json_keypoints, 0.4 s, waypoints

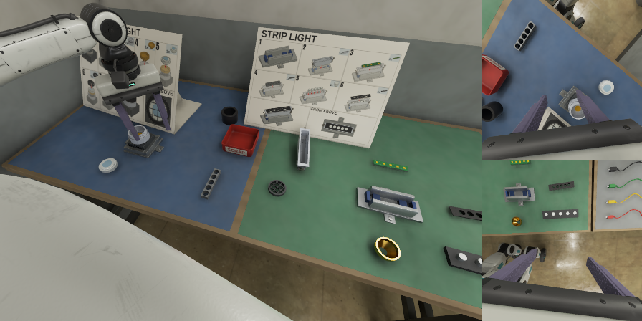R 351 -420 256, 0 0 -100, 0 -100 0, 128. L 413 465 99, 1 0 -100, -83 55 -1, 74. Base. Head 28 50. Camera 138 36 495, 57 30 -77, 47 -88 0
{"right": {"points": [351.1, -420.2, 376.0, 351.1, -346.2, 256.0, 350.9, -494.2, 256.0]}, "left": {"points": [411.5, 465.5, 219.3, 373.7, 491.0, 98.7, 452.4, 438.9, 99.9]}, "base": [0.0, 0.0, 0.000], "head": [0.487, 0.873]}

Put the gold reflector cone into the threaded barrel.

{"right": {"points": [351.2, -420.3, 375.9, 351.2, -346.3, 256.0, 351.0, -494.3, 255.9]}, "left": {"points": [411.9, 321.9, 213.8, 369.6, 333.3, 92.6, 459.5, 304.6, 95.2]}, "base": [-0.1, -0.1, 0.000]}
